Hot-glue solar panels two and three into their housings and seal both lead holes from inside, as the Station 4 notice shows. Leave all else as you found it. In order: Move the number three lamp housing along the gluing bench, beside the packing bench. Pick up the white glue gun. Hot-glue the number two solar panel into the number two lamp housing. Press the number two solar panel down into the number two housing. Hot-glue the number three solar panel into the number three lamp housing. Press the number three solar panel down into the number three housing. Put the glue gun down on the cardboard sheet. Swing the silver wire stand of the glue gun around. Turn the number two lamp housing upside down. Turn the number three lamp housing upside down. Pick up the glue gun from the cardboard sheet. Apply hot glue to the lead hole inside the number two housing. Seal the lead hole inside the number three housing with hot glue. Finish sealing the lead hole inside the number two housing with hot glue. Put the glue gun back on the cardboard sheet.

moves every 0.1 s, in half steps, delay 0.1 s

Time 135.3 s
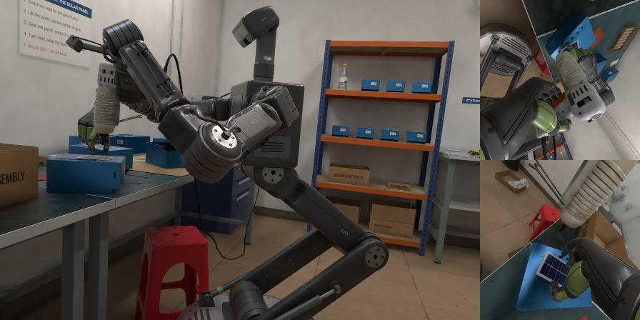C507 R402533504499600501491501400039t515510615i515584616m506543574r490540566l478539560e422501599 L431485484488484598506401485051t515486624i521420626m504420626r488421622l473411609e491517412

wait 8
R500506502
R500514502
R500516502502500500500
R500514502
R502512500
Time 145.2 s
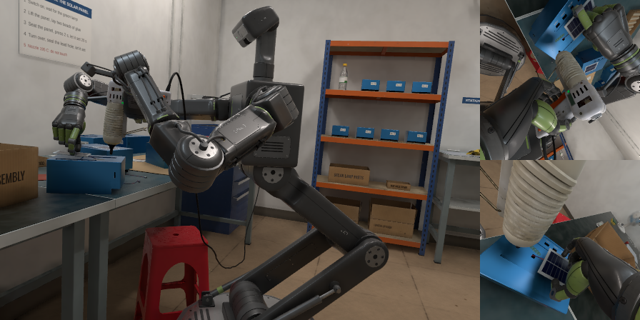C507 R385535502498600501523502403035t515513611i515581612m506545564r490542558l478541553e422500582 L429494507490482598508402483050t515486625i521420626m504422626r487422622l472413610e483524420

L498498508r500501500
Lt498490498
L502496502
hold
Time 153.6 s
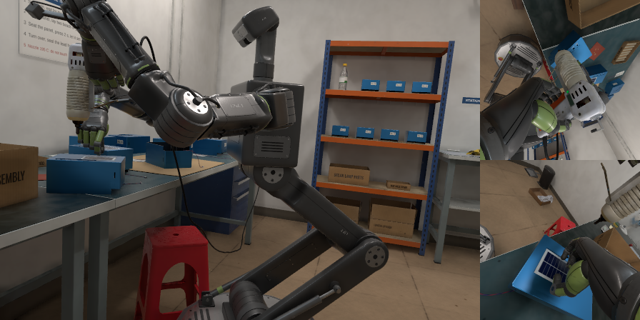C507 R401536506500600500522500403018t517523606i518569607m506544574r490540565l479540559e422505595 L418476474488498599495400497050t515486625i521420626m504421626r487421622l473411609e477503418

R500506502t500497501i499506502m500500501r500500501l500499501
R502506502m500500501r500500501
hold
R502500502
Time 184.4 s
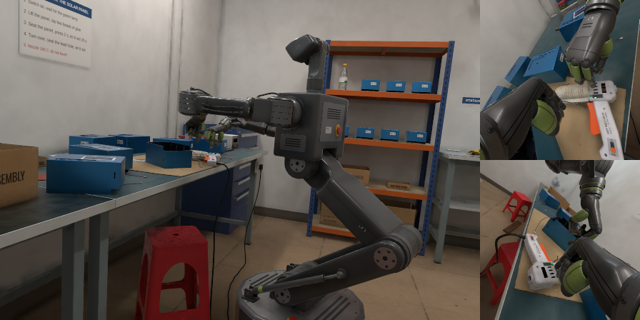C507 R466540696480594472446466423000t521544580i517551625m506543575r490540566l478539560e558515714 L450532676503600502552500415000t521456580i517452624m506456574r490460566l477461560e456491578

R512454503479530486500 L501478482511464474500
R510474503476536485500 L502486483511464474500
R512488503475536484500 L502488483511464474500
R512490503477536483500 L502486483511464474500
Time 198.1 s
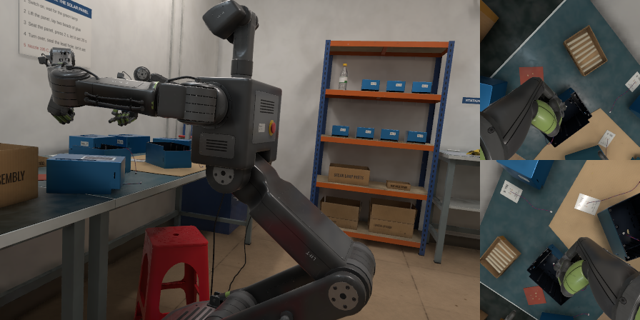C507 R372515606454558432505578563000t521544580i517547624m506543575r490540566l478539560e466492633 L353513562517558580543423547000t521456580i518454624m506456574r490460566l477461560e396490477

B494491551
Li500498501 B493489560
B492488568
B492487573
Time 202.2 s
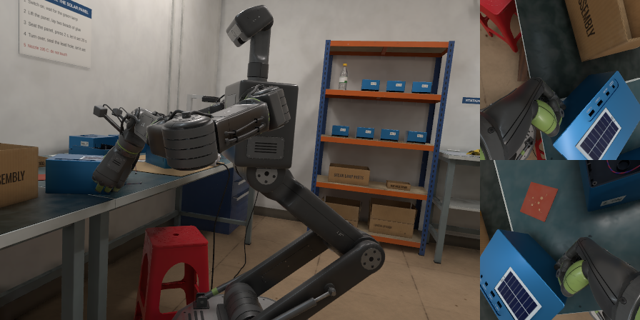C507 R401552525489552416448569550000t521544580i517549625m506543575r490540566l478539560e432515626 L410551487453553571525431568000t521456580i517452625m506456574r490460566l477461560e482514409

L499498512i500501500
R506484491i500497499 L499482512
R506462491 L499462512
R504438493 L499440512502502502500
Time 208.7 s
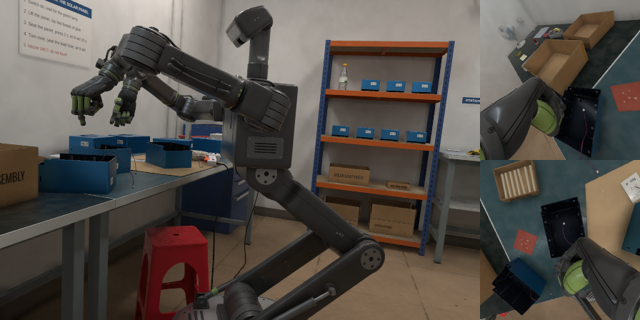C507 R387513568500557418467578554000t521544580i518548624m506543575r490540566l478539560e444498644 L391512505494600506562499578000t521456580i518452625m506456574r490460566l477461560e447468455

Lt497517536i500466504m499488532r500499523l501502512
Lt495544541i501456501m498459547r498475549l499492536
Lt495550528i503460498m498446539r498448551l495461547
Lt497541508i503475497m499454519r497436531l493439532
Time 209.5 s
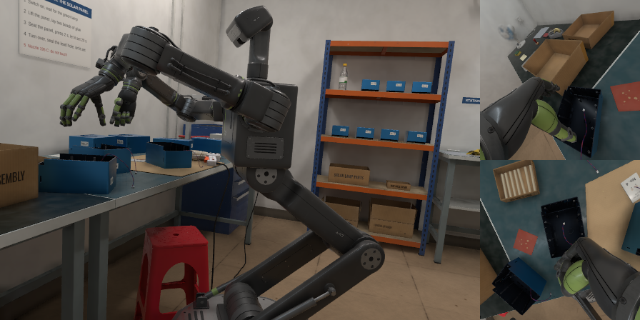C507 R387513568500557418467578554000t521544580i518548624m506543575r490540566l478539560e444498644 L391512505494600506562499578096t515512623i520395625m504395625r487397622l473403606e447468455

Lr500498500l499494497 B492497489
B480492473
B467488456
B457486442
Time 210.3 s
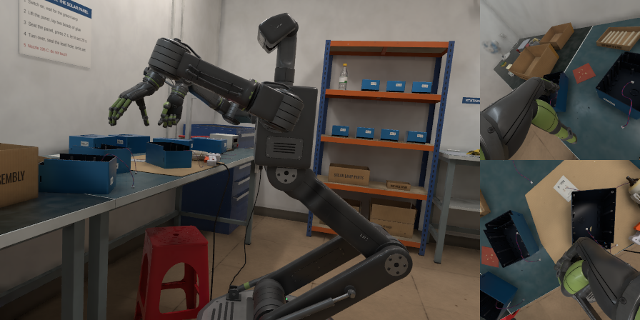C507 R425513611481557420481578560000t521544580i518548624m506543575r490540566l478539560e492498669 L413512549495600507579499561096t515513623i521395624m504394625r487393622l472396602e454468484

B473491462
B486495480
B496495490
R492502499500500498500 B501489486
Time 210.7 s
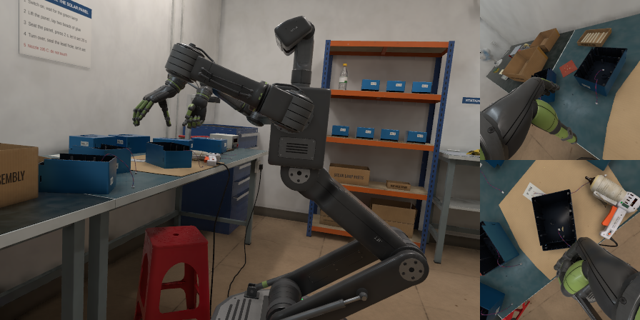C507 R443513625473557423487577562000t521544580i518548624m506543575r490540566l478539560e519498677 L425512564496600508585500553096t515513623i521395624m504394625r487393622l472396602e461468498

B502477471
B501465456
B499456444
B498449435
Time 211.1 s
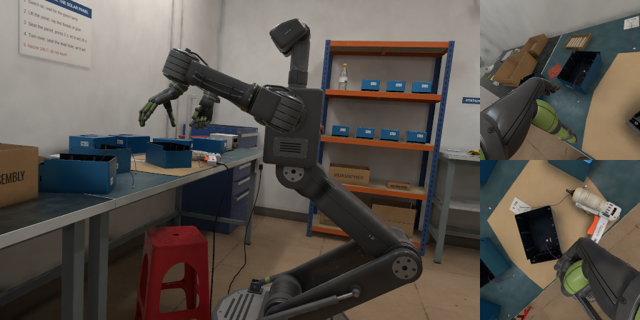C507 R450513646466558426494578563000t521544580i518548624m506543575r490540566l478539560e530498688 L426512586497600509589499545096t515513623i521395624m504394625r487393622l472396602e458468514

B498445429
B498442426
B498443427
B499447432
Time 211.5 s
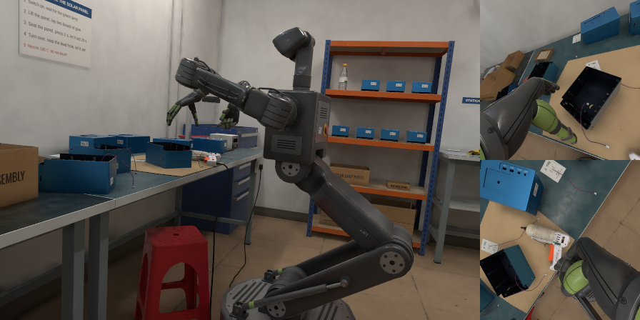C507 R478513689451557434507578562000t521544580i518548624m506543575r490540566l478539560e564498712 L443512636499600509597499525096t515513623i521395624m504394625r487393622l472396602e457468557

R501496493 B499453438
B499461448
B500470461
B500481475
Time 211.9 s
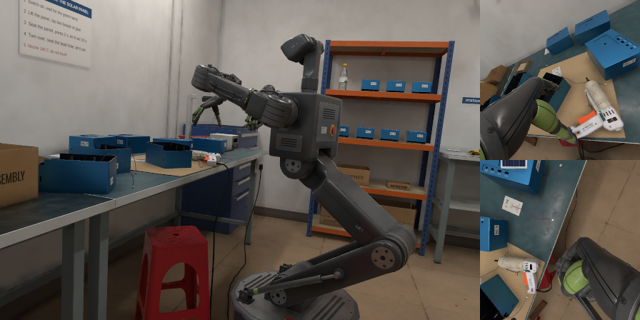C507 R508513719440557444517578560000t521544580i518548624m506543575r490540566l478539560e598498727 L464512673500600508600499508096t515513623i521395624m504394625r487393622l472396602e464468594

B500492489
hold
hold
hold
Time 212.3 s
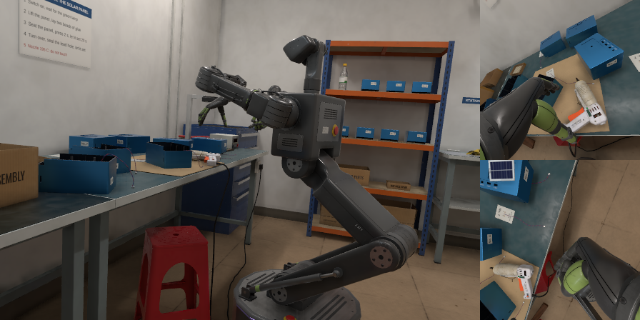C507 R513513722439557446519578560000t521544580i518548624m506543575r490540566l478539560e606498730 L467512678501600509600499505096t515513623i521395624m504394625r487393622l472396602e467468603

L505498504500500500500
hold
hold
hold
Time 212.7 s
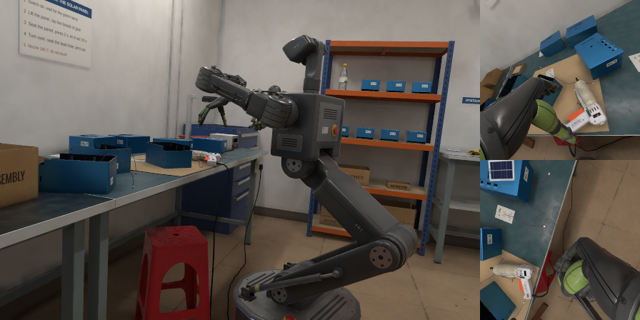C507 R513513723438557446519578560000t521544580i518548624m506543575r490540566l478539560e607498730 L468512679501600509600499505096t515513623i521395624m504394625r487393622l472396602e467468603

hold
hold
L500520497t500494501i500505501m500506500r500506500l500504502
L499546496t500488502i500512501m500512500r500512500l500509505
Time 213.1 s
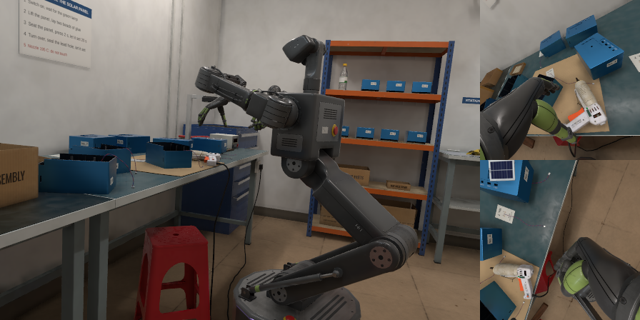C507 R513513723439557446519578560000t521544580i518548624m506543575r490540566l478539560e606498730 L467512678501600509600499505096t515513623i521395624m504394625r487393622l472396602e467468603

L495578494t500491501i500512501m500512500r500511500
L495594494t500494500i501504500m500505500r500504500l500506503
L497586492501498502500t500496500i501503500m500504500r500504500e491540504
L499560496t500496501m500501500l500502501
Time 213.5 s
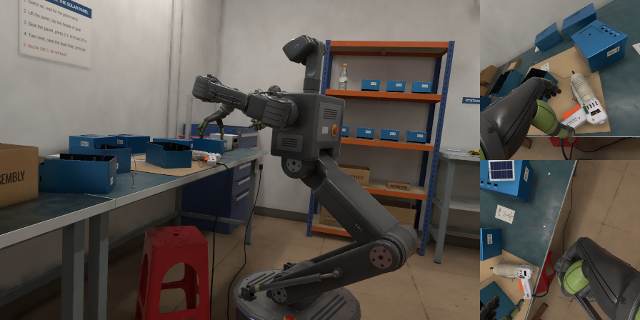C507 R513513723439557446519578560000t521544580i518548624m506543575r490540566l478539560e606498730 L466530678501600509600499505081t515501624i521406626m504405625r487404622l472405607e464477603

L502530496t500484501i500509500m500505500
Lt500494500i500501500m500501500
Lt500486500i499506501m500504500
Lt500508499i500496500m500499500
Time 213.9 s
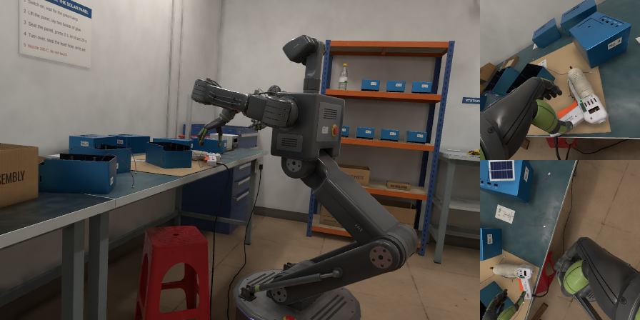C507 R513513723438557446519578560000t521544580i518548624m506543575r490540566l478539560e607498730 L466536677500600509600500506066t516491625i521411626m504409625r487407622l472406608e464480604

hold
Lm500499500
hold
hold
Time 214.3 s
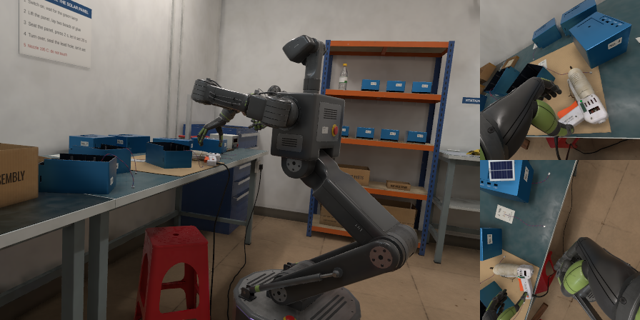C507 R513513723438557446519578560000t521544580i518548624m506543575r490540566l478539560e607498730 L466536677500600509600500506075t515498624i521409626m504408625r487407622l472406608e464480604

hold
L499498498
hold
L498498497
hold
L500498497
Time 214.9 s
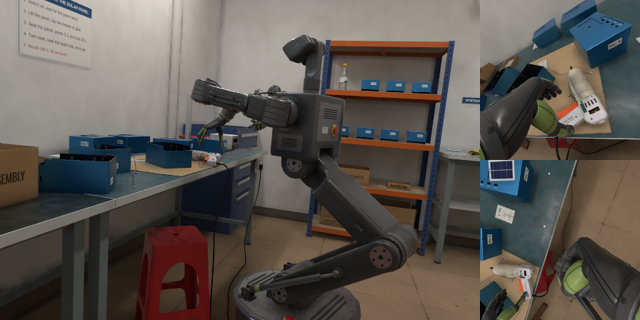C507 R513513723438557446519578560000t521544580i518548624m506543575r490540566l478539560e607498730 L466536678500600509600500506075t515498624i521408626m504408625r487407622l472406608e463480604

hold
L502500499
L502516499
L500538497502500499500
L500562497502500496500
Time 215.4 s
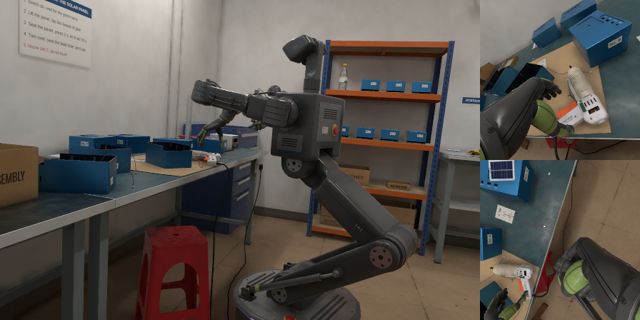C507 R513513723438557446519578560000t521544580i518548624m506543575r490540566l478539560e607498730 L466538678500600509600500506075t515498624i521408626m504408625r487407622l472406608e463481604

L502572499502498496500
L502562499503498498500e500532507
L502544499
L500522497
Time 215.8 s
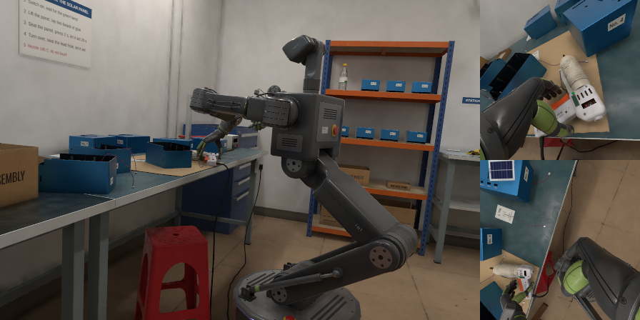C507 R513513723439557446519578560000t521544580i518548624m506543575r490540566l478539560e607498730 L466552678502599511600497507075t515498624i521408626m504408625r487407622l472406608e463489605

hold
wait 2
Lt500495500i500503500m500505500r500505500l501504501
hold
Lt500495500i500503500m500505500r500505500l500504501
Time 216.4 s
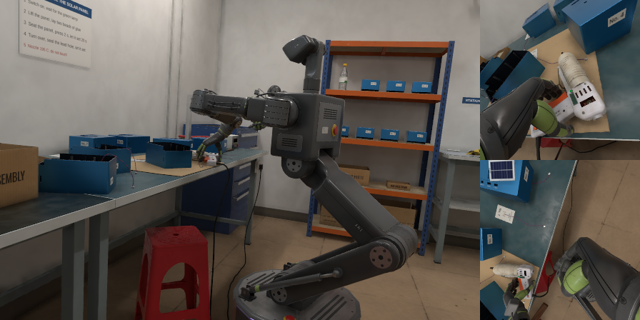C507 R513513723438557446519578560000t521544580i518548624m506543575r490540566l478539560e607498730 L466554678502599511600497507074t515498624i521409626m504409625r487408622l472407608e463490605

Lt500495500i500504500m500505500r500505500l500507501
Lt500495500m500505500r500505500
Li500504500m500505500r500505500l500505500
Lt499496500i500504500m500505500r500505500l500504500
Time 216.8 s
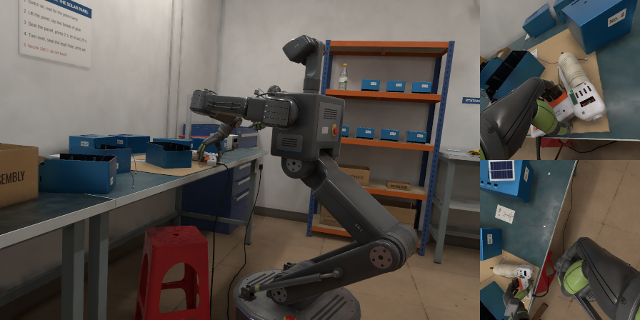C507 R513513723438557446519578560000t521544580i518548624m506543575r490540566l478539560e607498730 L466554678502599511600497507061t516491624i521414626m504416625r487415622l473415609e463490605

Lt499496500i500504500m500505500r500505500l500504500
Lt500496500i500504500m500501500r500505500l500504500
Lt500501500i500505500r500505500l500504500
Li500505500r500500499l500504500
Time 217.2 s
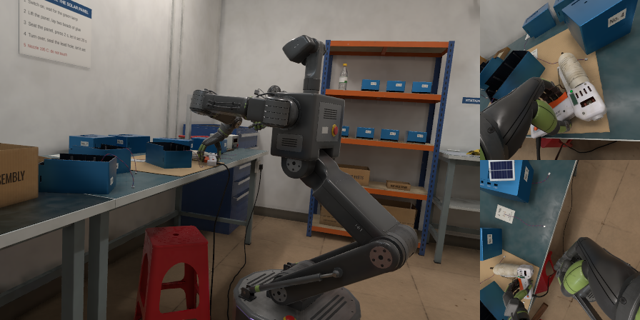C507 R513513723439557446519578560000t521544580i518548624m506543575r490540566l478539560e606498730 L466554678502599511600497507054t515488624i521419626m504420626r487421622l473421609e463490605

Li500501500r500499500l500504500
Lt500492499i500502499m500502499r500501500l500501500
Lt501484498i500505499m500504499
Lt501479497i500508499m500505499
Lt501481497r500503499
Lt500481497i500510499m500506499
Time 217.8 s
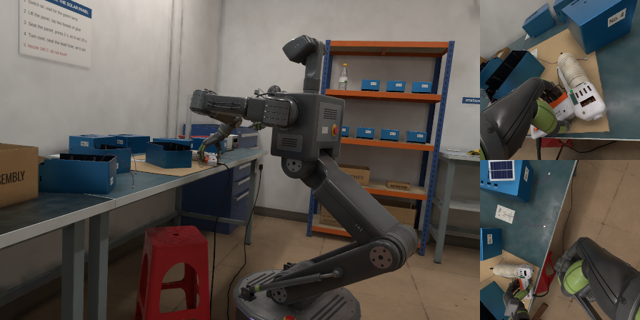C507 R513513723438557446519578560000t521544580i518548624m506543575r490540566l478539560e607498730 L466554678502599511600497507051t515487624i521421625m504421625r487421622l472423609e463490605

hold
hold
R500498497506492501500 L500480503504496492500
R499496498511482504500 L499460506508492481500
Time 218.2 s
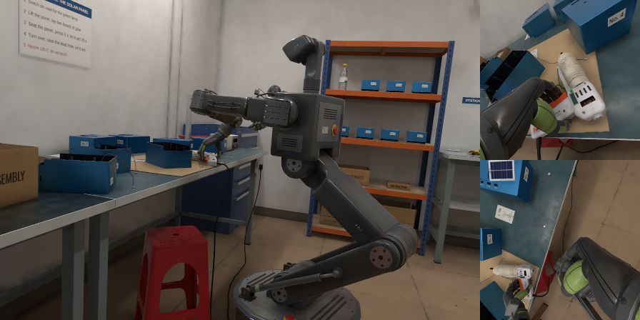C507 R513513723438557446519578560000t521544580i518548624m506543575r490540566l478539560e607498730 L466554678502599511600497507050t515486624i521421625m504421625r487422621l472423609e463490605

R498496497518472507500 L497442510514486469500
R499496498522466509500 L494430509518482461500
R499496498524462509500 L493428510522480459500
R499496498524462509500 L491432512520480457500e488494474
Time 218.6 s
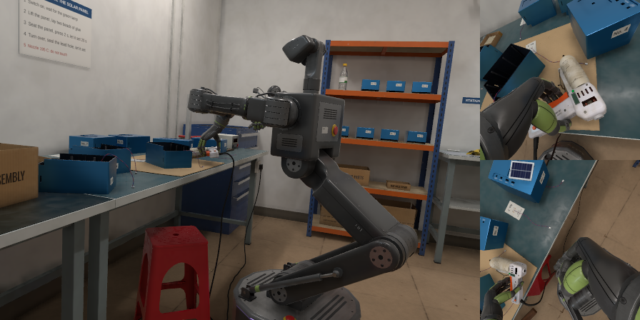C507 R513513723445561442507572569000t521544580i518548624m506543575r490540566l478539560e607499730 L467546680517597519597480513050t515486624i521421625m504421625r487422621l472423609e460489600

R498496497524462509500 L489436508520480457500e488498474
R498494497524462509500 L486430508520480457500e489500476
R498494497523462510500 L481426504520478457500e490500477
R498496497523460510500 L478424501520478457500e492500479
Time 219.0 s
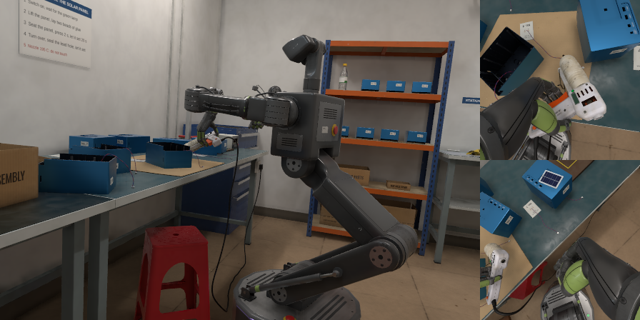C507 R513513723460569440478556580000t521544580i518548624m506543575r490540566l478539560e607499730 L465530683545580539580445522049t515485624i521421625m504421625r487422621l472423609e458489595

R498496497524460509500 L476422501522480456500e492498483
R499496496524462509500 L476422501522480456500e494496482
R498496494524462509500 L473422498520480457500e495500484
R498496494524462509500 L471422494520480457500e496504488
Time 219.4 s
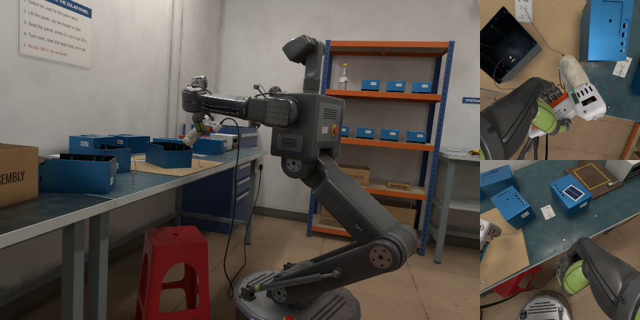C507 R513513723472577443452540578000t521544580i518548624m506543575r490540566l478539560e608499729 L461513685560556558554419522049t515485624i521420625m504421625r487422621l472423609e456488590

R498494494524462509500 L468426491519480456500e496506488
R499496496523462510500 L466426488520480457500e495504486
R499494496523462510500 L468424481520480457500t500484498i499512499m501507499e493502478
R501496494524460509500 L475428466520480460500
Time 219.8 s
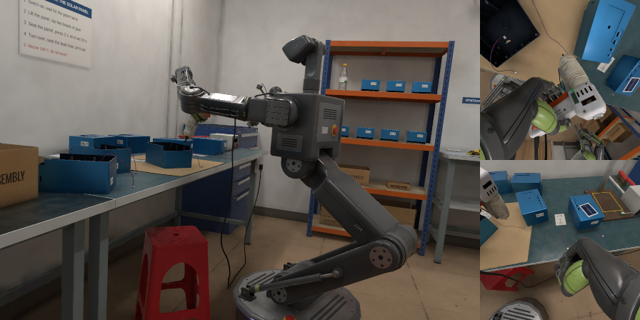C507 R512513723482585451429523566000t521544580i518548624m506543575r490540566l478539560e608500729 L454496685563526573522404515049t515484624i521420625m504421625r487422621l472423609e455489588

R500496493524460509500 L489442433514486472500
R498498494524462509500 L506458398508494484500
R500496493524462509500 L514466379506498491500
R500494493524462509500 L517470377504498495500
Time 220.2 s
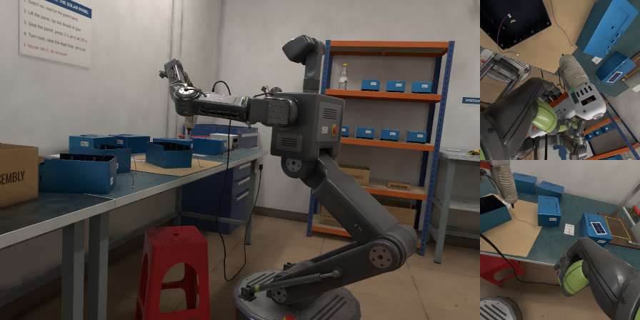C507 R512513723489592463411507546000t521544580i518548624m506543575r490540566l478539560e609501729 L451483672559505581500400507049t516484624i521420626m504421625r487422621l472423609e452492574

R501496494524462509500 L518472381504498495500
R502498496524460509500 L516472388504500495500
R502498496523460510500 L513478410502500496500
R499498496523462510500 L510484437
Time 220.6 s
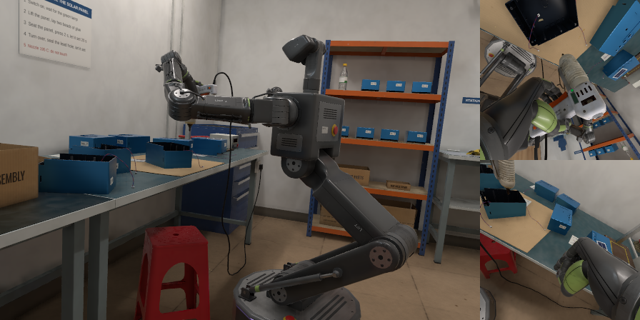C507 R513513722491597478402495519000t521544580i518548624m506543575r490540566l478539560e608501729 L455478647557501582495400504049t516484624i521420626m504421625r487422621l472423609e452495552

R500498497524462509500 L507490470
R502498496523462508500 L503496490
R503498498518470507500
R503498498514478505500
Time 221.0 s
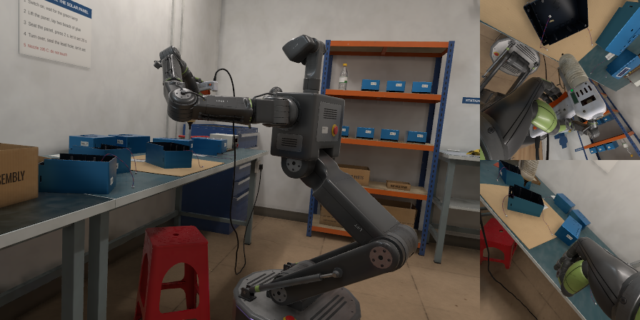C507 R512513722489599492401488489000t521544580i518548624m506543575r490540566l478539560e608503729 L456476639557501582495400504049t515484624i521420626m504421625r487422621l472423609e453495545

R503498498508488504500 L503496498t499484497
L503496498502500499500
hold
hold
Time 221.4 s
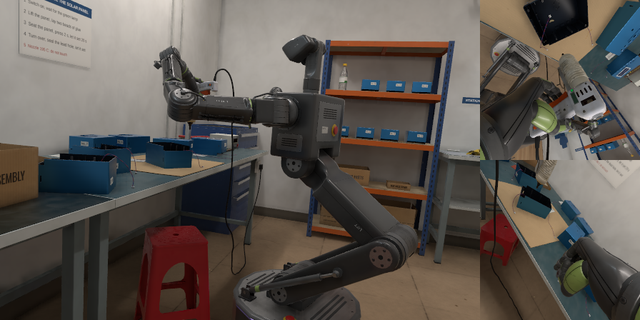C507 R512513722487599497403487478000t521544580i518548624m506543575r490540566l478539560e608503729 L456476639557500582495400504049t515484624i521420626m504421625r487422621l472423609e453495545

hold
Lt499487499i500509499m500506499r501502500
Lt498489499i500508499
Lt498491499i500507499m500505499
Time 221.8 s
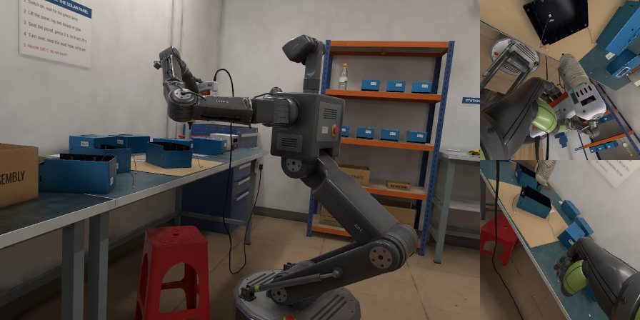C507 R512513722487599497403487478000t521544580i518548624m506543575r490540566l478539560e608503729 L456476639557500582494400504049t515484624i521420626m504421625r487422621l472423609e453495545

Lr500501500
Lt499491499
Lt499492499
Lm500505499
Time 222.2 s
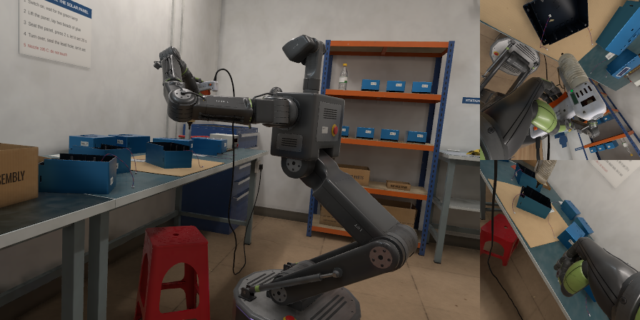C507 R512513722487599497403487478000t521544580i518548624m506543575r490540566l478539560e608503729 L456476639557500582494400504050t515485625i521420625m504421625r488421621l472423609e453495545

Li500506500m500504499l501500500
L503496500
Lt498492499
Ll500499500
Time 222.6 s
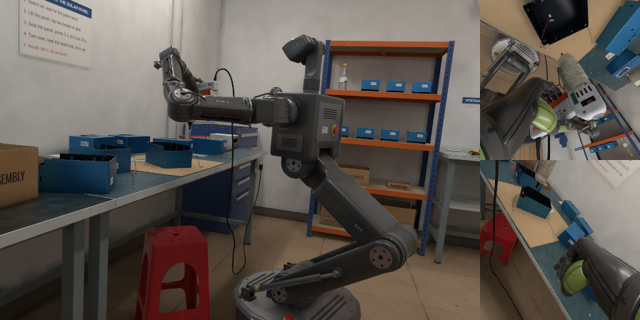C507 R512513722487599497403487478000t521544580i518548624m506543575r490540566l478539560e608503729 L456476639557500582494400504051t515486625i521420626m504420625r488421622l473422609e453495545

hold
hold
Ll499500500 B499503500
B498511500
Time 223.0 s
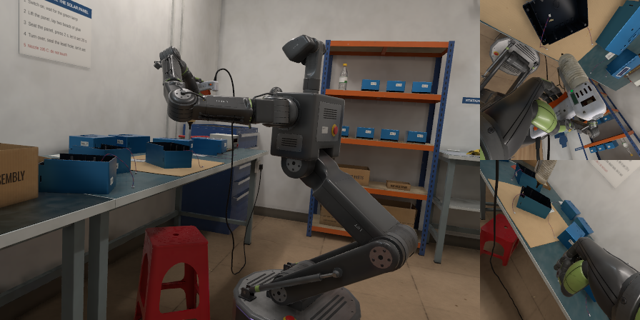C507 R512513722487599497403487478000t521544580i518548624m506543575r490540566l478539560e608503729 L456476639557500582494400504051t515486624i521420626m504420625r488421622l473421609e453495545

B495523499
B493536499
B490547499
B489554499
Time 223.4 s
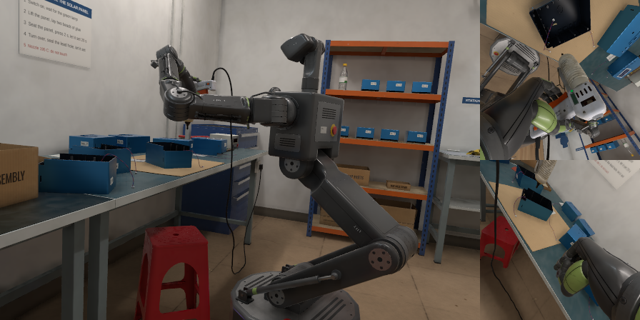C507 R509514715487599496403486478000t521544580i518548624m506543575r490540566l478539560e604503721 L453476632557500582495400504051t515486624i521420626m504420625r488421622l472421609e449495537

B488560498
B487563498
Lt500493499r500501500l501500500 B487564498
B487562498
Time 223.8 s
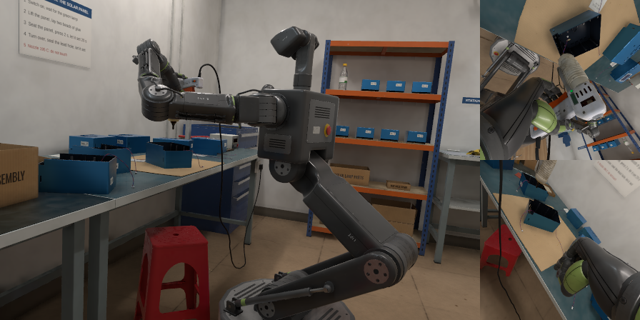C507 R498513691487599497403487479000t521544580i518548624m506543575r490540566l478539560e594503698 L442476609557500582494400504051t515486624i521420626m504420625r488421622l472421609e438495515

B488557498
L503496500 B490550499
B492541499
B494530499
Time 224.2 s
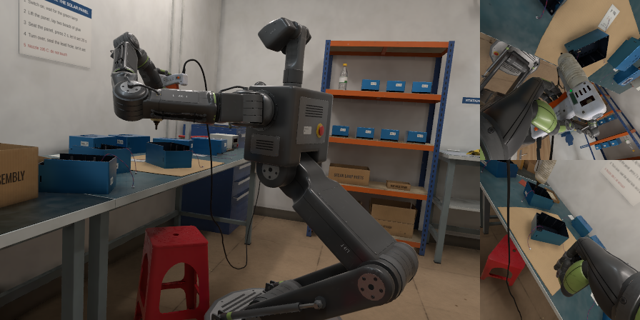C507 R488513668487599497403487479000t521544580i518548624m506543575r490540566l478539560e583503675 L430476585558500582494400504051t515486624i521420626m504420625r487420622l473421609e427495493

B496517499
B500507500
B506507500
B514516500
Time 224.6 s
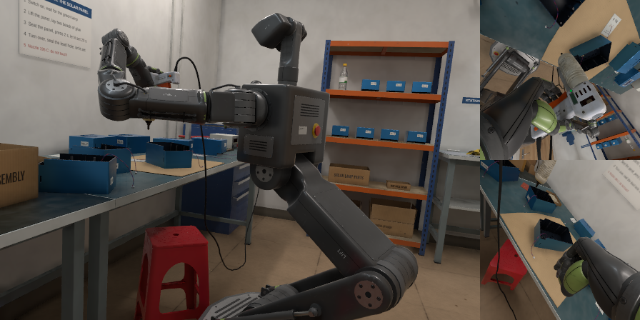C507 R484513660487599497403487479000t521544580i518548624m506543575r490540566l478539560e580503667 L427476578558500582494400504051t515486624i521420626m504420625r487420622l473421609e422495485

B523528499
B531538500
B536545500
B539548500
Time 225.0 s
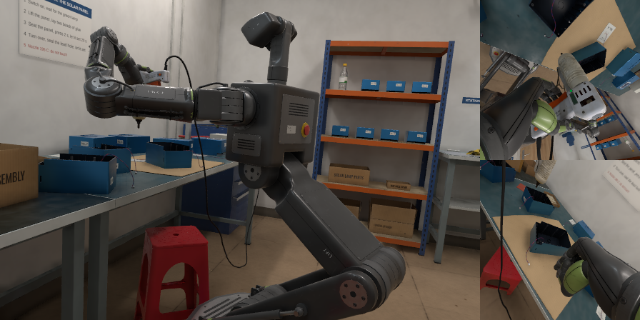C507 R472513658487599497403486479000t521544580i518548624m506543575r490540566l478539560e566503664 L414476576558500582495400504051t515486624i521420626m504420625r487420622l473421609e409495482

B540548499
B538545499
B534540499
B528533500
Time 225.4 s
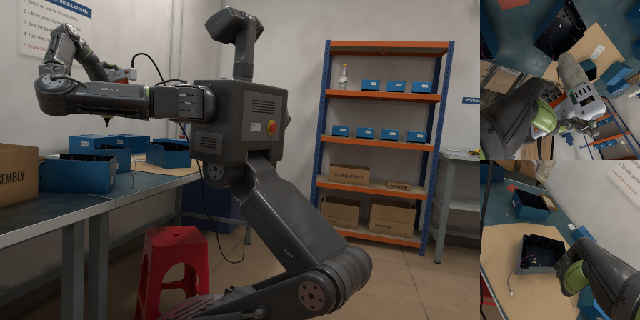C507 R445513652487599497403487480000t521544580i518548624m506543575r490540566l478539560e541503658 L387476570558500581494400504051t515486624i521420626m504420625r487420622l473421609e383495476

B520525500
B511514500
hold
hold
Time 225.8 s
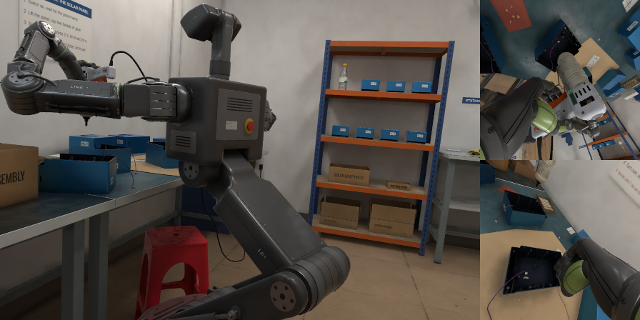C507 R431513649487599497403487480000t521544580i518548624m506543575r490540566l478539560e527503655 L373476567558500581494400504051t515486624i521420626m504420625r487420622l473421609e369495473

hold
hold
hold
hold
